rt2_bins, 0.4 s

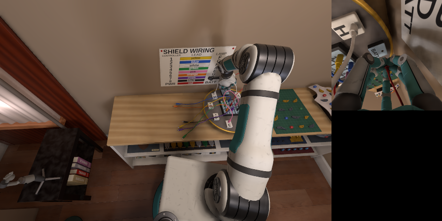R 735 -104 119, 28 -35 -89, 48 -76 45, 7, tips 0 -12 143, 10 -4 142, 7 8 143, -7 8 142, -10 -4 142. Base. Camera 12 198 864, 52 9 -85, 16 -99 0

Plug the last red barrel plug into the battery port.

0 128 128 127 129 129 128 245 128 128 128 128 128 128 128 128 128 128 128 128 128 129 127 128 128 128
